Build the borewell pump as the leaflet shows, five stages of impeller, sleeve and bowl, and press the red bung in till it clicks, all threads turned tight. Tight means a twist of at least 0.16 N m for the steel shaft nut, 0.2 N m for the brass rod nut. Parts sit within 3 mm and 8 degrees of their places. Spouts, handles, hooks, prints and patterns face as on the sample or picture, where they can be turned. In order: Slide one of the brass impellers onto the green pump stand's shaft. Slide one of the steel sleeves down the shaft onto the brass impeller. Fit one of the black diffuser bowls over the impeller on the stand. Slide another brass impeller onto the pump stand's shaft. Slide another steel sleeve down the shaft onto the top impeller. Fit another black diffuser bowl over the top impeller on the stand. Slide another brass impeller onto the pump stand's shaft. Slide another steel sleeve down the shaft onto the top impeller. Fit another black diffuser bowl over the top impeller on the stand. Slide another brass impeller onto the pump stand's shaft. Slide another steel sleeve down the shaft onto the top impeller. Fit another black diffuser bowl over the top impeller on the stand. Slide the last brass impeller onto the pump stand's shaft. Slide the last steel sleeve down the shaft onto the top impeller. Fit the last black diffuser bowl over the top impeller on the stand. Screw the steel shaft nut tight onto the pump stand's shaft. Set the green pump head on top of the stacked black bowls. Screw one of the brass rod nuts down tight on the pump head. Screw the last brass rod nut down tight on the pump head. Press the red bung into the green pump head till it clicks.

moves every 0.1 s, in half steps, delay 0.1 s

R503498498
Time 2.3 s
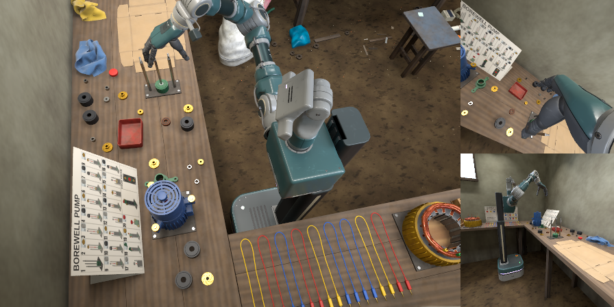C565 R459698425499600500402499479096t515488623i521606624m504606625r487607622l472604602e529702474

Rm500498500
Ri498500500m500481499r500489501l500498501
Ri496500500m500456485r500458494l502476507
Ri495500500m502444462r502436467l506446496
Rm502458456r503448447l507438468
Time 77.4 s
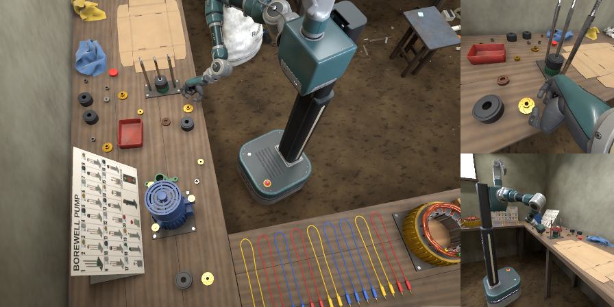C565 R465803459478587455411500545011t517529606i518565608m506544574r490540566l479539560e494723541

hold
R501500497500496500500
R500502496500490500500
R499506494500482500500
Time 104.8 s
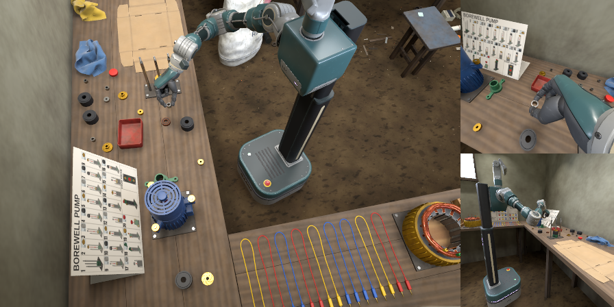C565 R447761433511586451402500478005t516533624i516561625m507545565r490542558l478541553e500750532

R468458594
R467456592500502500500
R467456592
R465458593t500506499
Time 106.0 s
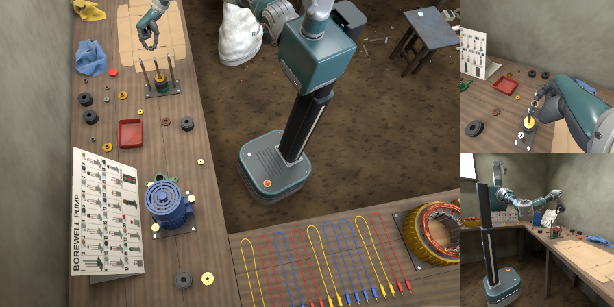C565 R429747488510586451402499480005t516533624i515561625m507545565r490542557l478542552e516736554

R503514521t500506498i501493498
R505506509t500506499i501495499m499500500r500501500l501500500
R504502502m500500501r500500501
Rl501499501
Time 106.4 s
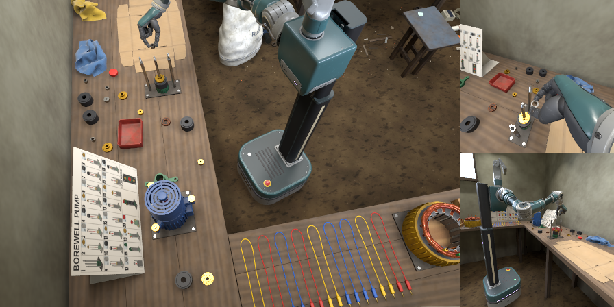C565 R429749491510587451402500479005t515533624i516561626m506545564r490543557l478542552e518738553

Rm500500501
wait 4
R502496496
hold
hold
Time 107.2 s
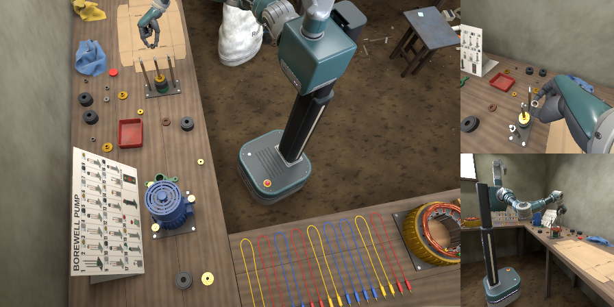C565 R429749491510587451402500480005t515533625i516562626m506545564r490543557l479541552e518738553

hold
R505500492
R506502483
R509504469
R510506462
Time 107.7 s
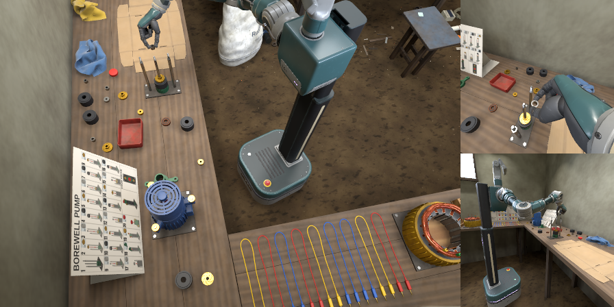C565 R429749489510587451402500479005t515533625i516562626m506545564r490543557l479541552e517737553

R510510466
R506514475t502506498i501493498m500500501
R504520488
R504524495
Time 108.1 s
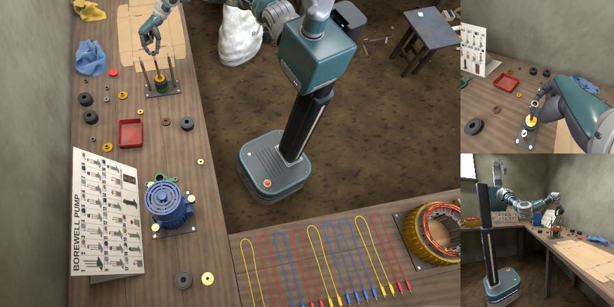C565 R430752483510587452402500479005t516533624i516562626m506545565r490543557l479541552e517737553

R503530498
R503538498
R503550498
R504560500
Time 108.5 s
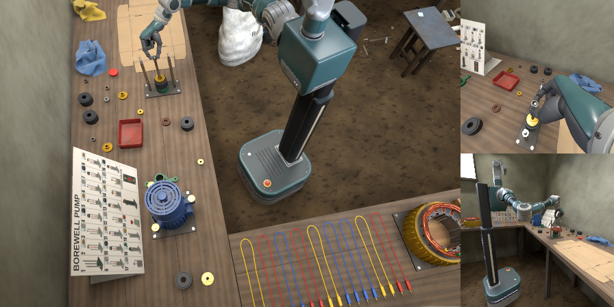C565 R430759483510587451402500479005t517533624i516561625m506545565r490543557l479541552e518741552

R503566501
R503572498t500505499
R503568498
R503562498
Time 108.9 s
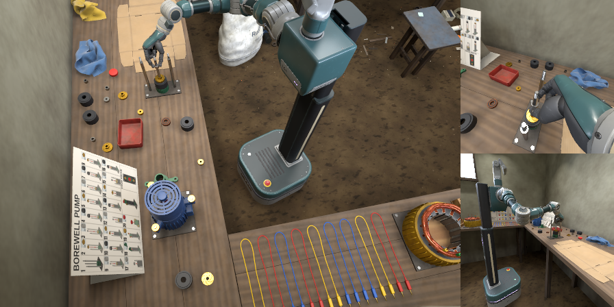C565 R430773483511587451402500479005t516533624i516561625m506545565r490543557l479541552e522748550

R503548498t501506498
R503536498
R503526498
R503518498
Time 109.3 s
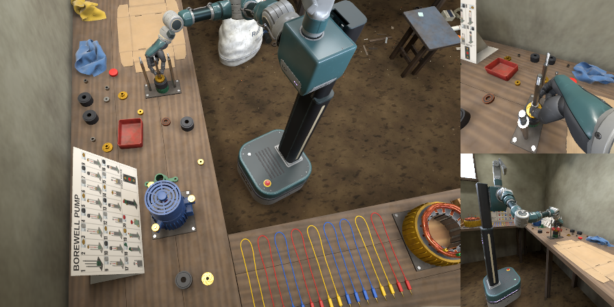C565 R430783483510587451402500479005t516533624i516561625m506545565r490543557l479541552e523751549

R503510498
R503506498
hold
R502502499t501506499
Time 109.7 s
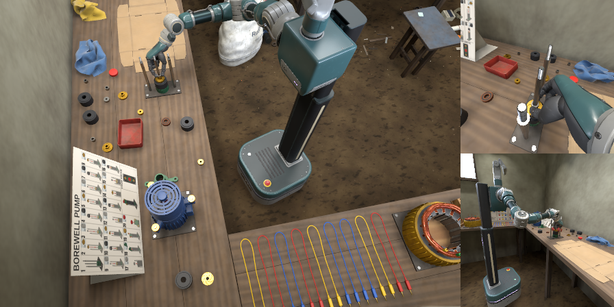C565 R430785483510587451402500479005t516533624i516561625m506545565r490543557l479541552e523752548

Rt502508498i501492497m500500499
Rt502509498i501490497r500500499l500500499
Rt501508498i501492498
Rt500503500i500498500
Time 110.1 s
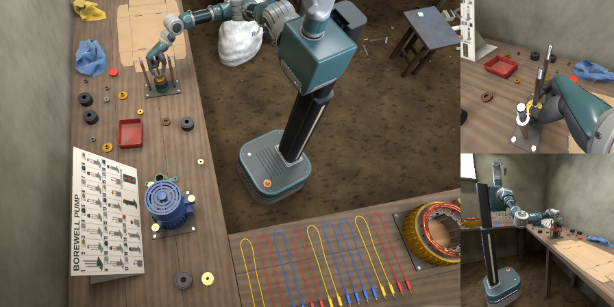C565 R430785483510587451402500479005t516533624i516561625m506545564r490542557l478541552e523752548

Rt499499500i500501500m500500501r500500501l500500501
Rt500499500i500502500r500500501
Rt500498500i500502500
R504498500t500497500i500503500
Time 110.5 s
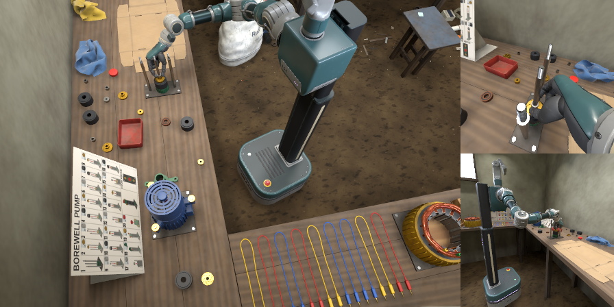C565 R430786483510587451402500479007t516531625i516563625m506545565r490542558l478541553e523752548

Rt500494500i500505500m500500501r500500501l501499501
Rt499489500i499511500m500501503r500498503l501498503
Rt499485500i499515500m500499507r500498504l500499502
Rt499482500i499518500r500498504l500500502
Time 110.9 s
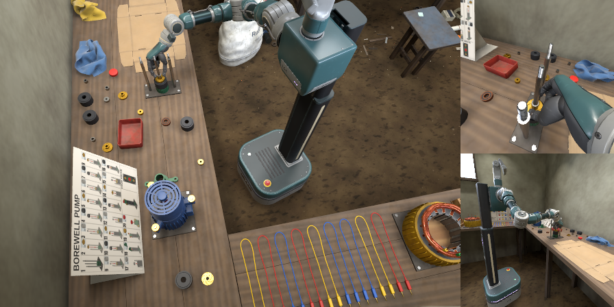C565 R431786483510587451402500479019t515523625i515571626m506545567r490541560l479540554e524752548

Rt500482500i500518500m500499505r500499503l500500502
R502498499t500485500i500514500m500500503
Rr500500502l500500502
Rr500500502
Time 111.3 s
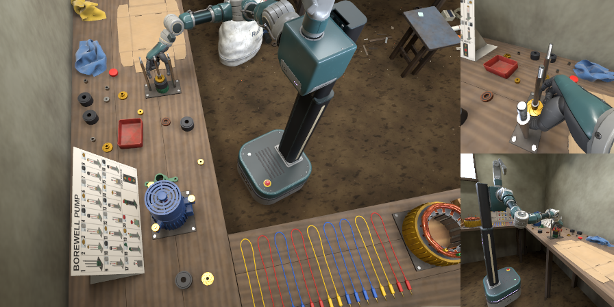C565 R430786483510587451402500479047t515505625i515590626m506544574r490540563l478539557e523752548

Rt500494499i500504499l500500502
Rr500500502
Rt500493499i500505499
R503496498t500492498i500506499r500501501l501500501
R503494501t500491498i500507499
R501492506t500490498i500507499
